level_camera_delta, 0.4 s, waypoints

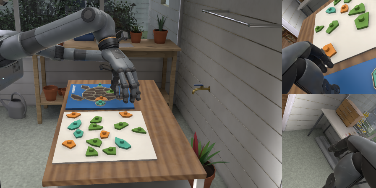R -40 330 903, 0 100 0, 62 0 -79, 96, tips 17 -13 122, 29 106 123, 6 107 125, -18 107 121. L -120 673 1783, 0 100 0, -40 0 91, 38, tips 17 -20 124, 26 -74 125, 6 -74 125, -13 -40 67. Base. Camera 1560, 2 35 94, 100 -4 0

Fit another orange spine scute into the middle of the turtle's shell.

R500500500500500500500i500500500r500500500 L553524381501531500501t500500500i500500500m500499500r500500499 B500500500
